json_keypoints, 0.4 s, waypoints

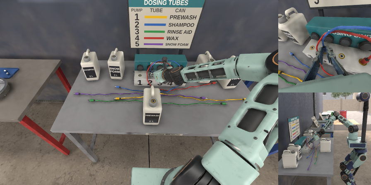R 668 73 883, 72 38 -57, 51 -86 7, 14. Base. Camera -3 137 1450, 66 2 -75, 3 -100 0
{"arm": {"points": [581.4, 27.5, 952.0, 659.8, 87.8, 882.1, 677.0, 59.0, 884.5]}, "base": [0.0, 0.0, 0.000]}

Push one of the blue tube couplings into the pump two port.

{"arm": {"points": [580.4, 26.8, 929.6, 661.8, 81.1, 859.4, 672.0, 64.0, 860.8]}}
